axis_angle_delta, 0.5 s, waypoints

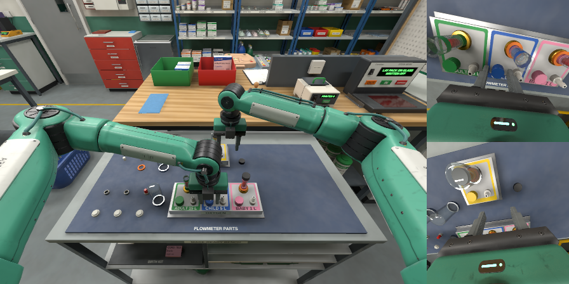R 621 -56 126, -2 0 -100, -1 -100 0, 58. L 434 14 60, 1 -1 -100, -1 -100 1, 42. Base. Head 0 41. Camera 140 0 575, 75 0 -66, 0 -100 0

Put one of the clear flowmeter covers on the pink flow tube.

right position: 0.0 0.0 0.0; rotation: 0.29 -0.86 0.41 0.1
left position: 0.8 1.3 5.8
base: 0.0 0.0 0.0
